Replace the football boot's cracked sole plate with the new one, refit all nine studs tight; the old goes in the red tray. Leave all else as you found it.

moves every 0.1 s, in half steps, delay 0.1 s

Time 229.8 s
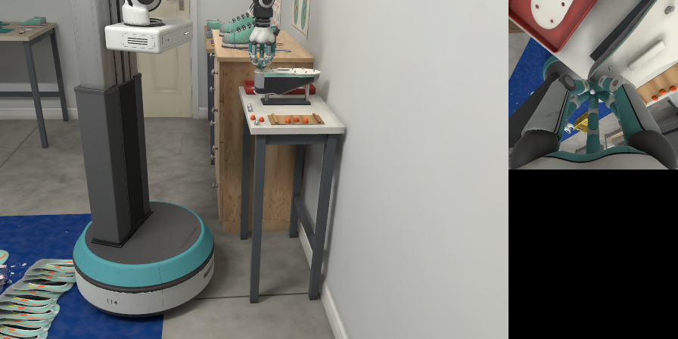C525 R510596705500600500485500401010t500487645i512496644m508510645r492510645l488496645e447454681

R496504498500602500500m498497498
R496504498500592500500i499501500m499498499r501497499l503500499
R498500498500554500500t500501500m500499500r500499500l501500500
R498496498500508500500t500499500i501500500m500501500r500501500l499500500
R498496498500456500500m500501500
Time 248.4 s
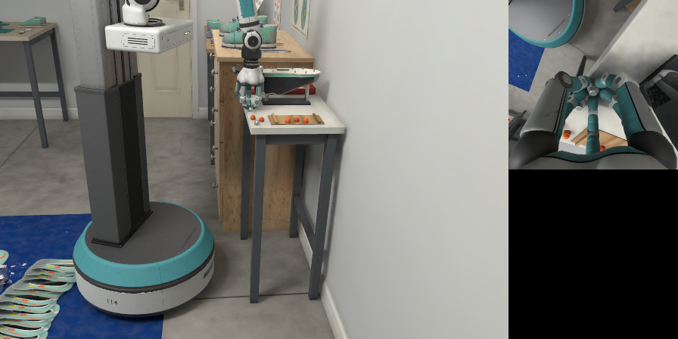C525 R500630681500600500598500478023t500480647i518494646m512516646r488515646l482494646e468470675

Rt500505500i496502500m497497500r503496500l504502500
Rt500503500i496502500l504502500
R498504498t500503498i499500499m499499499r501499499l501500499
Rt500506497i494502497m497496497r503496497l505501497
Rt500509495i490503494m495492494r506492494l509503494
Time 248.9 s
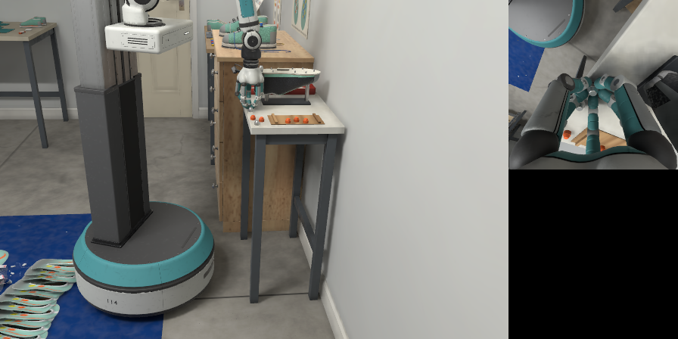C525 R500630681500600500598500478018t500482647i516495646m510514646r490513646l484495646e468470675

Ri491503495m495493495r505493495
Rm496494497
Rm496495497r505495496
hold
hold
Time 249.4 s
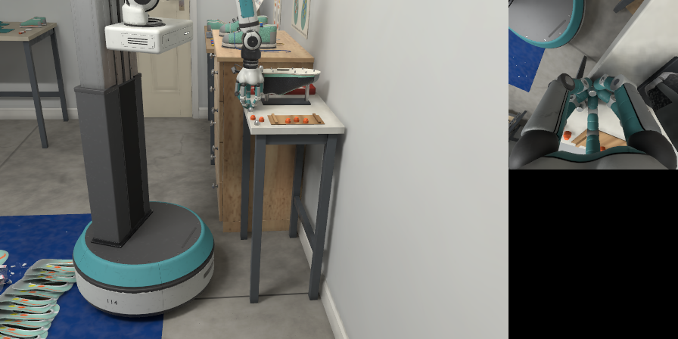C525 R499631681499600500598501478015t500483647i515495646m509512645r491512645l486495645e468470675

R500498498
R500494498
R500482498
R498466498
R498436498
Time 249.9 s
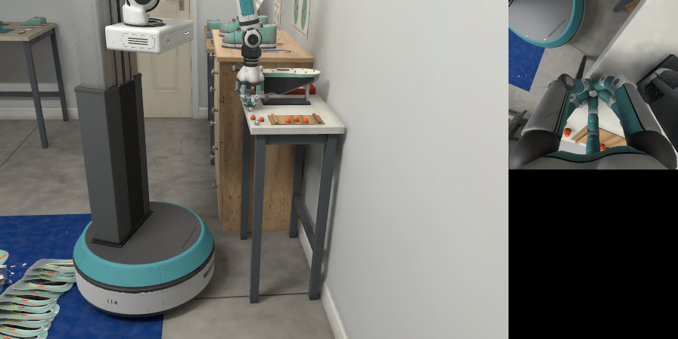C525 R500628681500600500598500478015t500485646i515495646m509513645r491512645l486495645e467469674

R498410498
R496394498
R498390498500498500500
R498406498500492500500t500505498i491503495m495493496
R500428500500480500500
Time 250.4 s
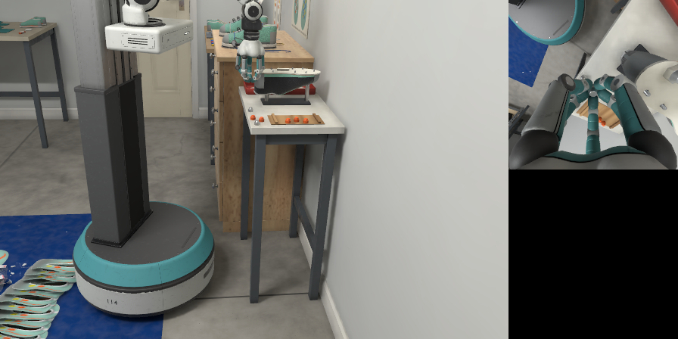C525 R500602681501600500598499480015t500485646i515495646m509513645r491512645l486496645e447453672

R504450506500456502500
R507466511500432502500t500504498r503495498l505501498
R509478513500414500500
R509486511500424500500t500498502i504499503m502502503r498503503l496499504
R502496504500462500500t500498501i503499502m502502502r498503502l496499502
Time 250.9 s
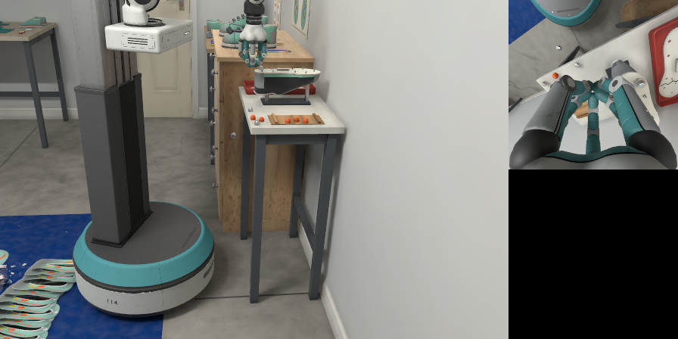C525 R502590684500600500594500535007t500488645i510497643m507509644r494509644l490496643e437448671

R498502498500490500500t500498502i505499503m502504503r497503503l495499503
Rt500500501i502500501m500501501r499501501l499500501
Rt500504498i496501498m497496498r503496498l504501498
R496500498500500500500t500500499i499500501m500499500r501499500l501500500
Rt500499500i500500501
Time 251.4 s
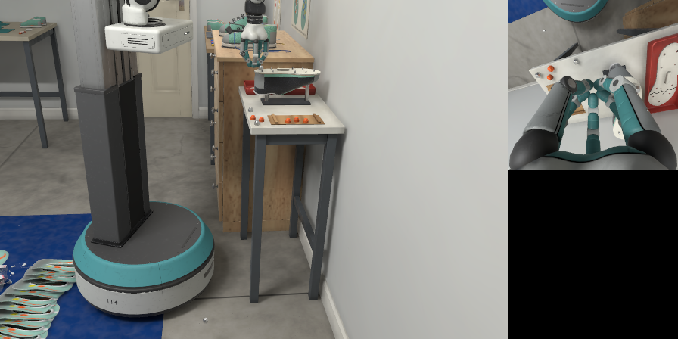C525 R502590684500600500590500544009t500488646i512496645m507510646r492510646l488496645e437448671

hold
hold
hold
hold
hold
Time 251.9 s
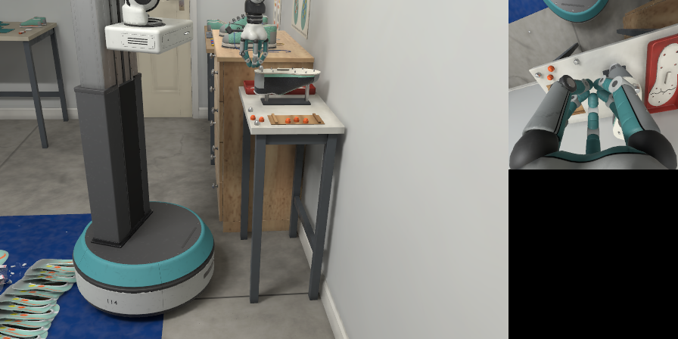C525 R502590684500600500590500544012t500486646i513496647m508511646r492511647l487496646e437448671

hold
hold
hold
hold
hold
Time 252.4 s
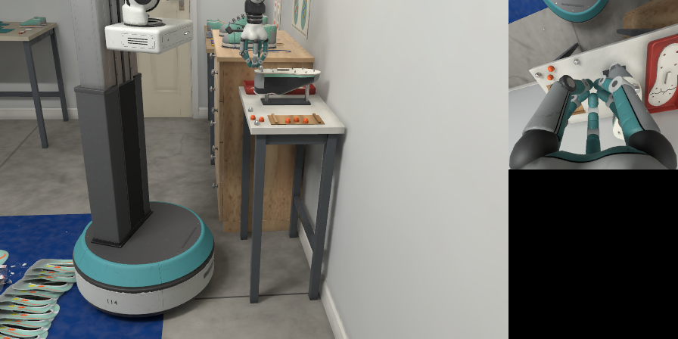C525 R502590684500600500590500544012t500486646i513496647m508511646r492511647l487496646e437448671

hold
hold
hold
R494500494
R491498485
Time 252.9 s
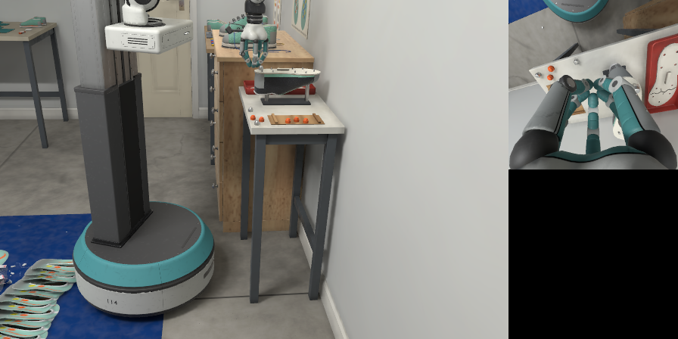C525 R502590684500600500590500544012t500486646i513496646m508511646r492511647l487496646e437448671

R484498471
R477500456
R468500438
R457500421
R450500406
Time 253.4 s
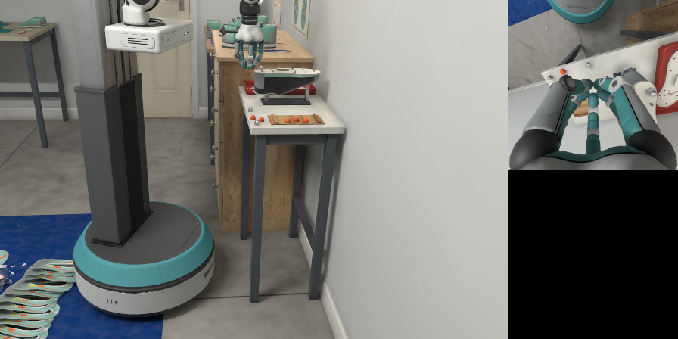C525 R496590673500600500590500544012t500486646i513496646m508511646r492511647l487496646e433446667

R447502396
R445502392
R443502392
R443500392
R444502390
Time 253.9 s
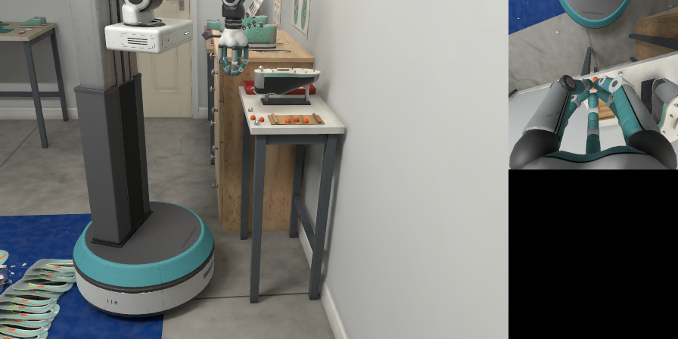C525 R482590645500600501590500544012t500486646i513496646m508511646r492511647l487496646e425444659

R444502390
R444502390
R444502390
R444502390
R444502390
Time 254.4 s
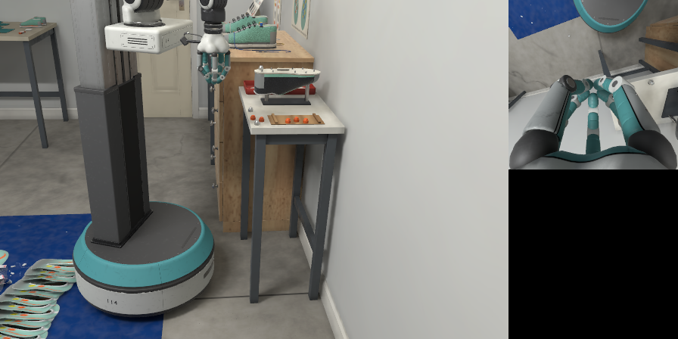C525 R468590615500600501590499544012t500486646i513496646m508511646r492511647l487496646e421444651

R444502390
R446502390
R445504392
R449506398
R454510409
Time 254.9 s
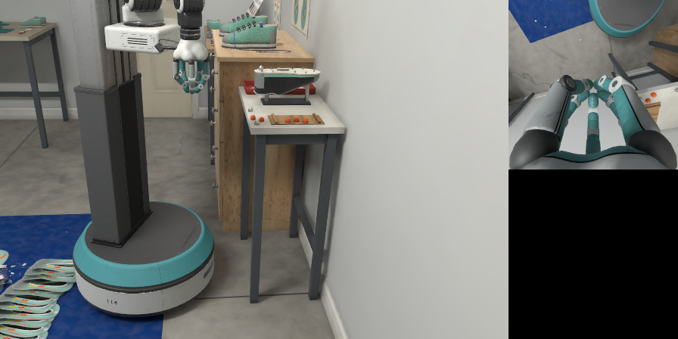C525 R453590586500600501590499544012t500486646i513496646m508511646r492511647l487496646e419446638

R463526427
R472544446
R482554467
R491554481
R497542492
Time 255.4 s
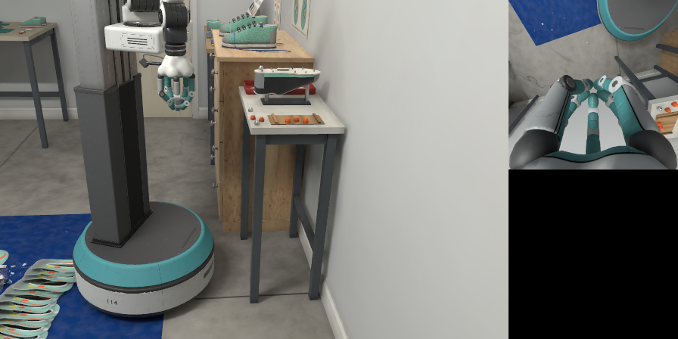C525 R446601571500600500590500544012t500486646i513496646m508511646r492511647l487496646e421455621

R498526496
R498512500
hold
R496502498
hold
hold
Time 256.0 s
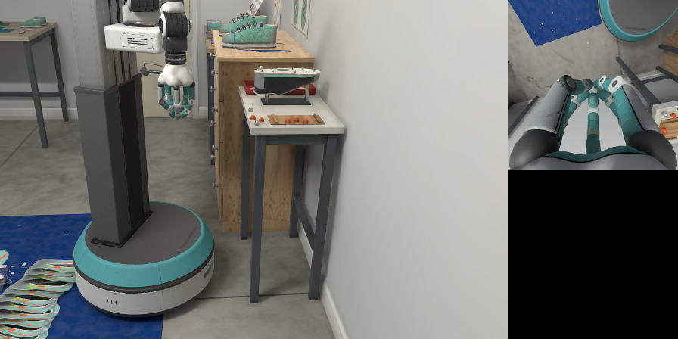C525 R446604571500600500590500544012t500486646i513496646m508511646r492511647l487496646e422456619

hold
R498504500
R498510500e505504508
R498516498e503512508
R498524498e503518508
R498530498e503524508
R496538498e503532508
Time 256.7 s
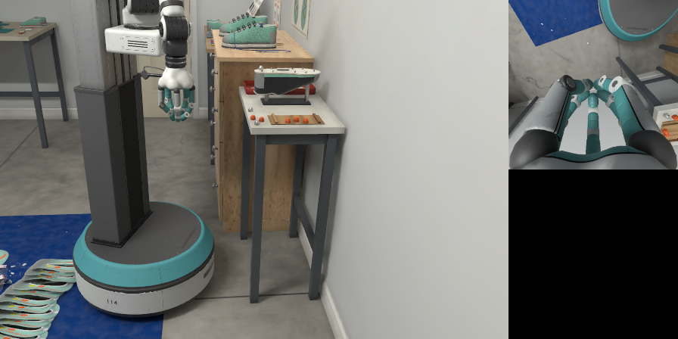C525 R446607571500600500590500544012t500486646i513496646m508511646r492511647l487496646e422459619

R496544498e503538508
R498550498e506542504
R498556498e508544501
R498550498e506540504
R498544500e503538508
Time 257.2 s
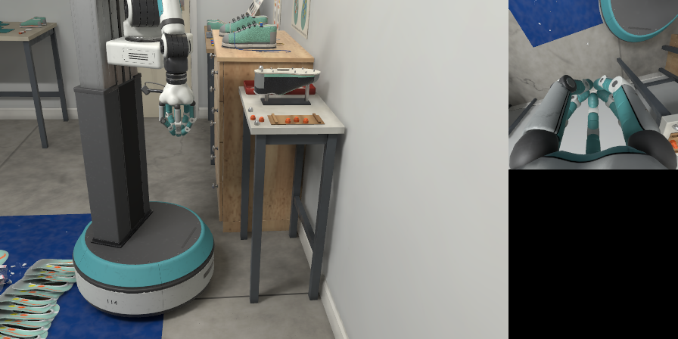C525 R446620571500600500590500544012t500486646i513496646m508511646r492511647l487496646e423471618

R498542500e503536508
R498544498e504536506
R498540498e503536508
R498542498e503536508
R496542498e503536508
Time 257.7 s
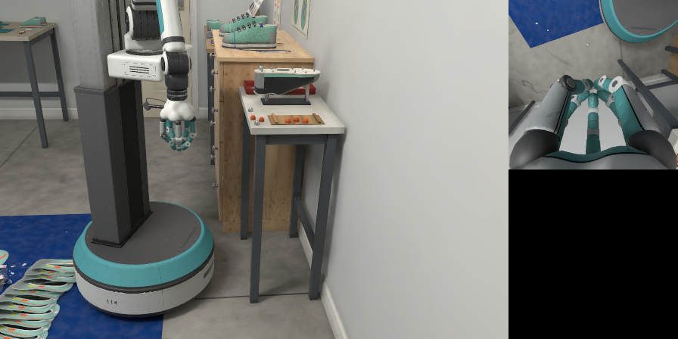C525 R446631571500600500590500544012t500486646i513496646m508511646r492511647l487496646e423482618

R496544498e504538506
R498542500e503536508
R498540500e503536508
R498540498e503536508
R498544498e504538506
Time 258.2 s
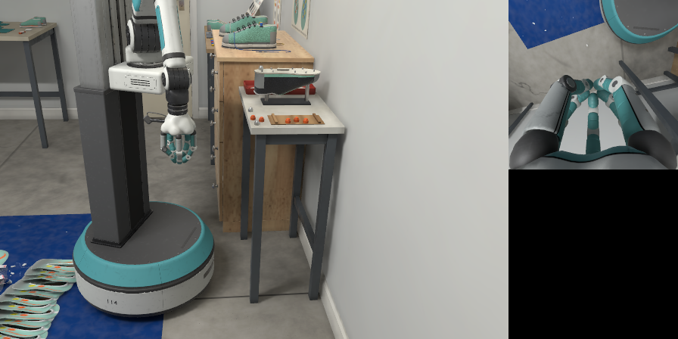C525 R446642571500600500590500544012t500486646i513496646m508511646r492511647l487496646e423493618

R498544498e504538506
R498542498e503536508
R498544498e504538506
R498542500e503538508
R498544500e503538508
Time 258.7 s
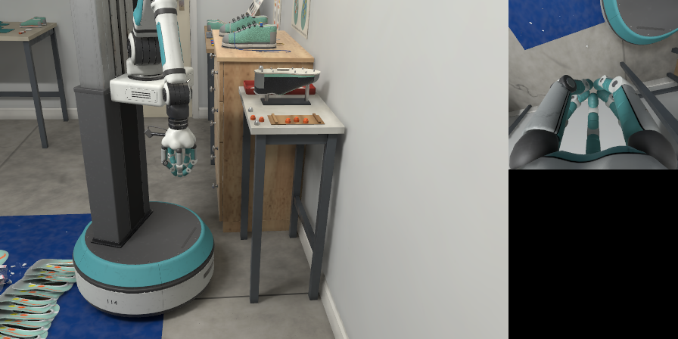C525 R446653571500600500590500544012t500486646i513496646m508511646r492511647l487496646e423505618

R498546498e504540506
R498546498e504540506
R498544500e504538506
R498540500e503536508
R498542498e504536506
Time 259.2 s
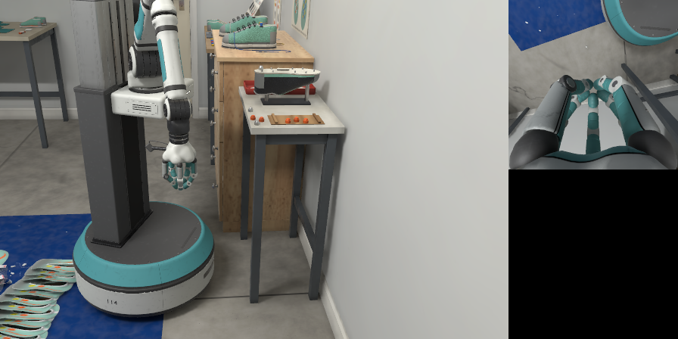C525 R446666571500600500590500544012t500486646i513496646m508511646r492511647l487496646e423518618

R498542498e504536506
R498540498e501536508
R498542500e501538508
R498544500e504538506
R498542498e504536506
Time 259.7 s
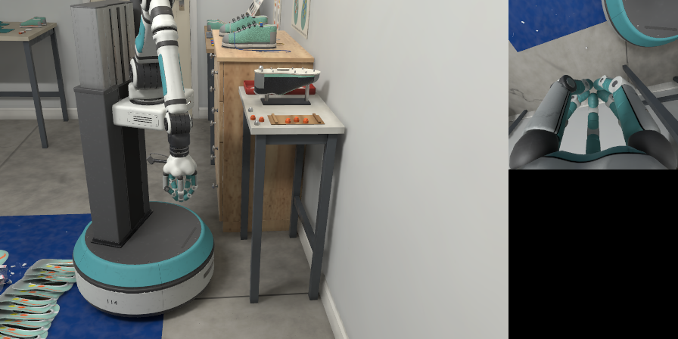C525 R446676571500600500590500544012t500486646i513496646m508511646r492511647l487496646e423527618

R498540498e502536506
R498540498e501536508
R498534500e499534512
R498526500e499526514
R498520500e501518510
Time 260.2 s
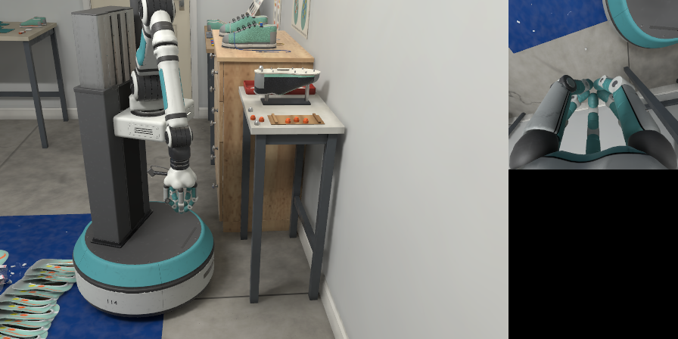C525 R446686571500600500590500544012t500486646i513496646m508511646r492511647l487496646e423538618

R498514498e504508506
hold
hold
hold
R498506500
R498512500e504506506
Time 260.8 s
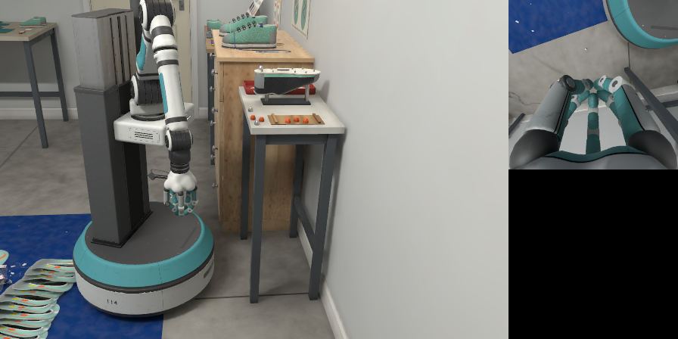C525 R446689571500600500590500544012t500486646i513496646m508511646r492511647l487496646e423541619

R498520498e502516506
R498526498e501522508
R498532498e501528508
R500540500e504534506
R500546500e504540502
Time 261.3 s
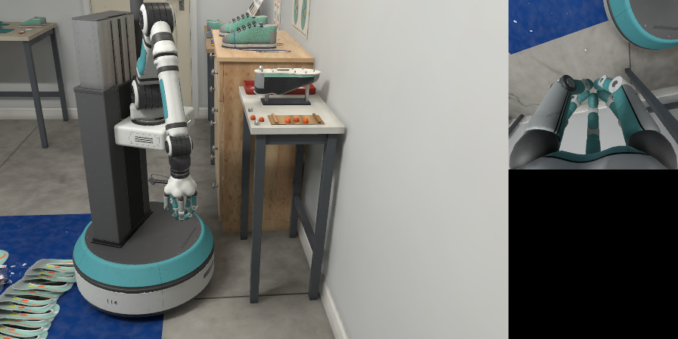C525 R446694571500600500590500544012t500486646i513496646m508511646r492511647l487496646e423546619

R498552500e506542498
R498550498e504540500
R498546498e504540502
R498544498e502538506
R498542500e501538508
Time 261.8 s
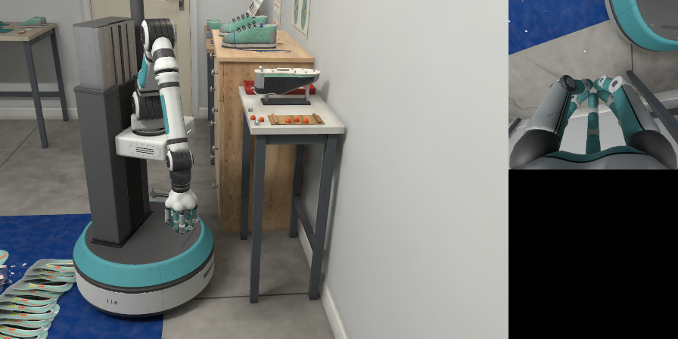C525 R446707571500600500590500544012t500486646i513496646m508511646r492511647l487496646e423558618

R498542500e501538508
R498544500e502538506
R500546498e504540504
R500542498e502538506
R498544498e502538506
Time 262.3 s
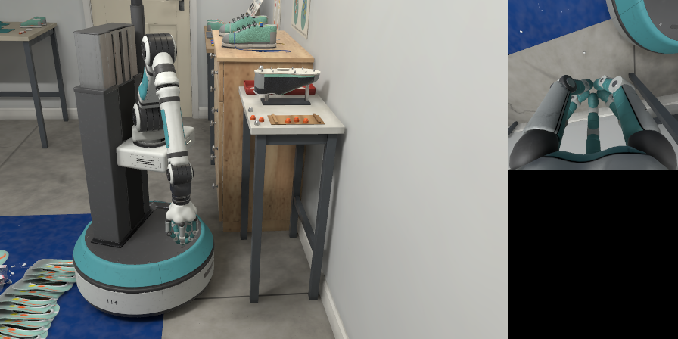C525 R446718571500600500590500544012t500486646i513496647m508511646r492511647l487496646e423570618

R498546500e502540504
R498544500e502538504
R498542500e502536506
R498540498e502536506
R500540498e502536506
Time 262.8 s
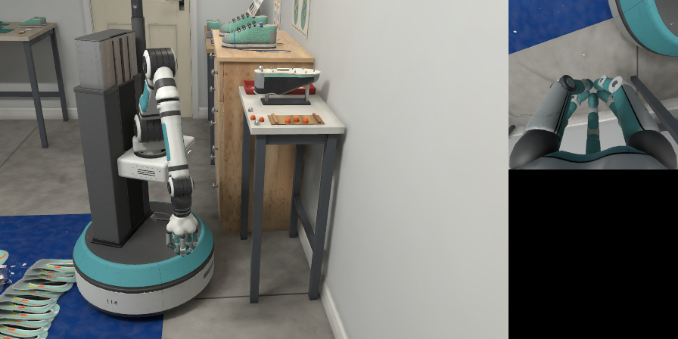C525 R446730571500600500590500544012t500486646i513496646m508511646r492511647l487496646e423581618

R500540500e502536506
R498542500e502536506
R498544500e502538504
R498542498e502538504
R500540498e502536506
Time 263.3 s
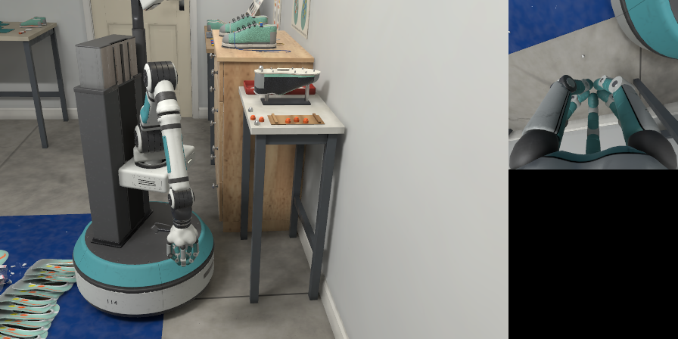C525 R446741571500600500590500544012t500486646i513496646m508511646r492511647l487496646e423592618

R500542500e502536506
R498544500e502538504
R498540500e500536506
R500540498e502536506
R500544500e502538504
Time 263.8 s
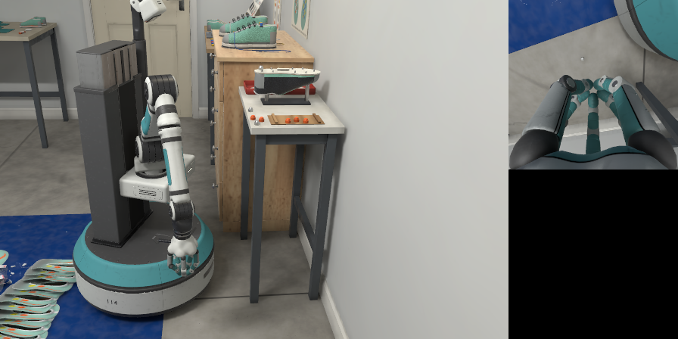C525 R446751571500600500590500544012t500486646i513496646m508511646r492511647l487496646e423603618

R498546500e502540504
R498542500e500538506
R498542498e502538506
R500544498e502538504
R500542500e502538504
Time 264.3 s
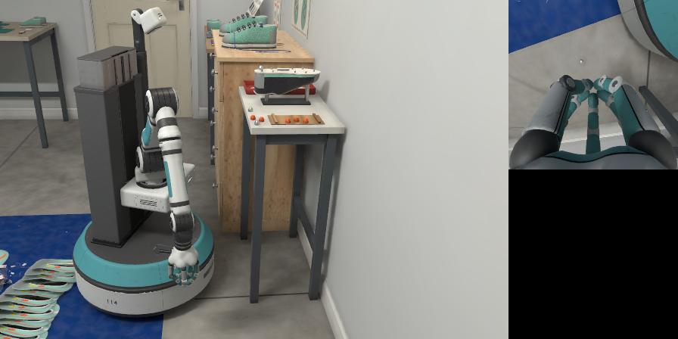C525 R446763571500600500590500544012t500486646i513496646m508511646r492511647l487496646e423614618

R500540500e500536506
R498534500e497534510
R498528500e497528514
R498520500e499518510
R500512500e502508504
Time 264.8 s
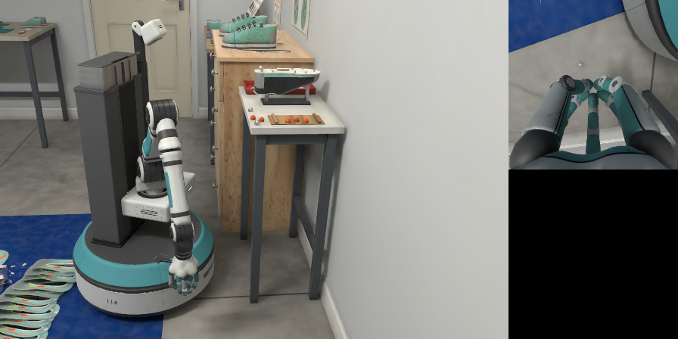C525 R446772571500600500590500544012t500486646i513496646m508511646r492511647l487496646e423624619

Re502502502
hold
hold
R500514494500500498500t500498500i501499500m501501500r499501500l498500500
R505528488t500495500i505498500m503504500r497504500l495499500
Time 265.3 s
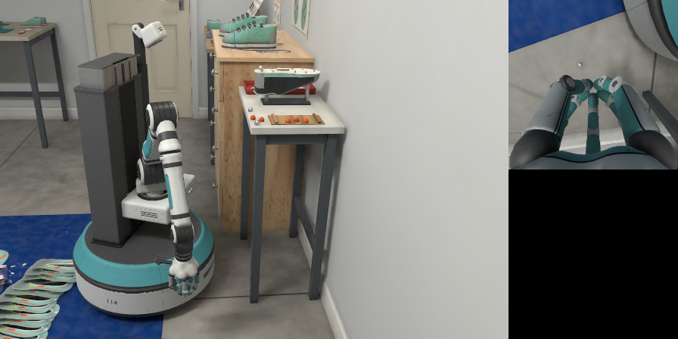C525 R446774570500600500590500544012t500486646i513496646m509511646r492511646l486496646e423626619

R510548479t500494500i506498500m503505500r497505500l495498500
R514568471r497504500
R519586463
R521596457i501500500
R523600458
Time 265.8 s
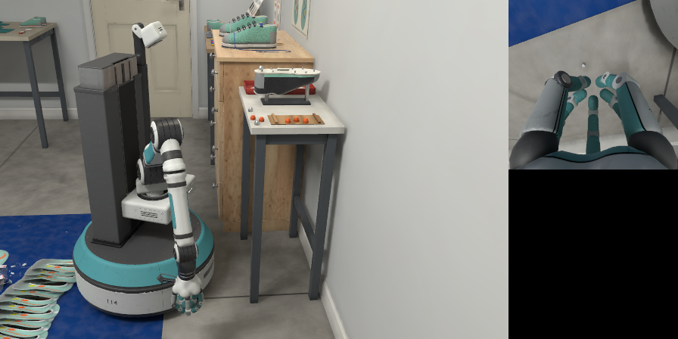C525 R450790563500600500590500544024t500480646i519494646m511516646r488516646l482494646e428636607

R521598459
R514592469
R509580481
R505558492
R500536498
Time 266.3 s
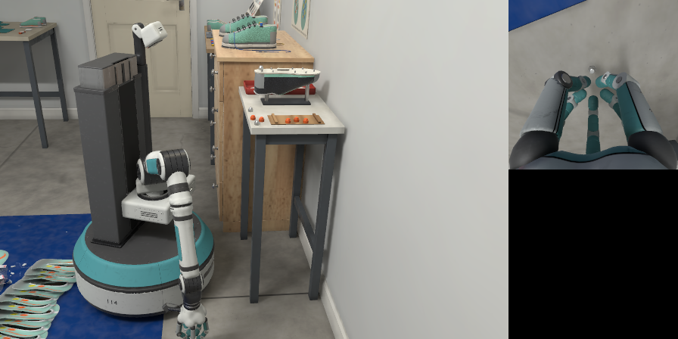C525 R454814555500600500590500544024t500480646i519494646m512516646r488516646l482494646e435658593

R500518500
hold
hold
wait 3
R500504500
hold
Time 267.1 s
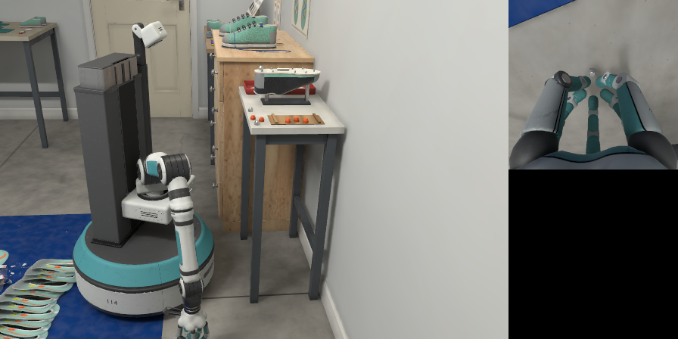C525 R454817555500600500590500544024t500480646i519494646m512516646r488516646l482494646e436662592

hold
R500502500
hold
R500504500
R500512500
R502526498
R502546496
R502558496
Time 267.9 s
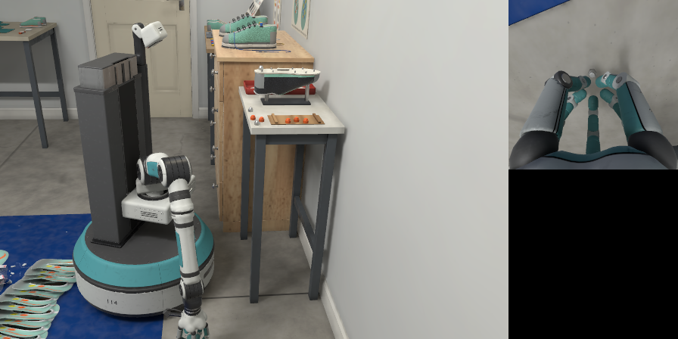C525 R454820555500600500590500544024t500480646i519494646m512516646r488516646l482494646e437665591

R502558498
R500550500
R500536500
R500524500
R500516500
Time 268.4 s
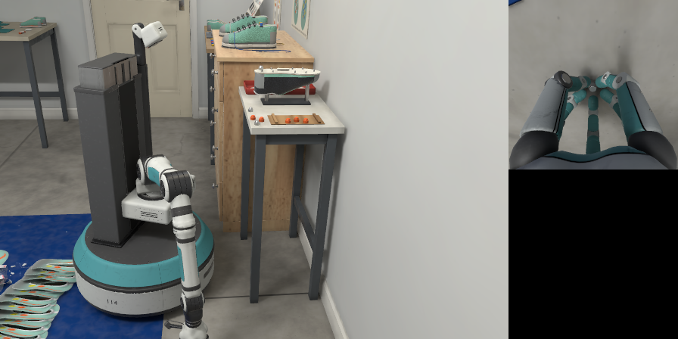C525 R455833555500600500590500544024t500480646i519494646m512516646r488516646l482494646e439676587

R500514500
R500510500
R500506500
hold
Rt500503500i497501500m498498500r502498500l502501500
Rt500504500i496501500m498496500r503497500l504502500
R500508500m497496500r503496500
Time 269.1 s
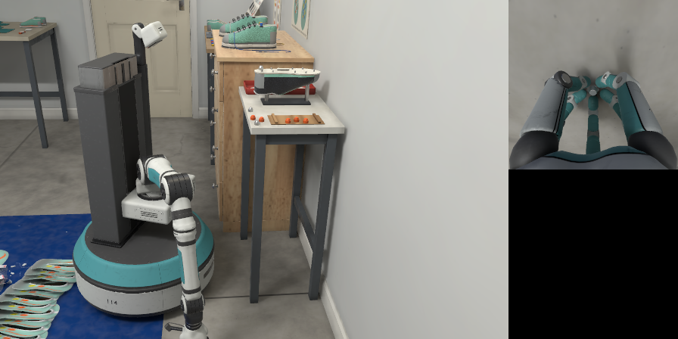C525 R455835555500600500590500544024t500480646i519494646m512516646r488516646l482494646e439678587

Rt500505500i495501500l504501500
Rt500504498i495501498m497496498r502496498l504501498
Rt500507496i490503495m495493495r505493495l509503495
Rt500510494i486504491m493490492r507490492l512504492
Ri488504493r506491494
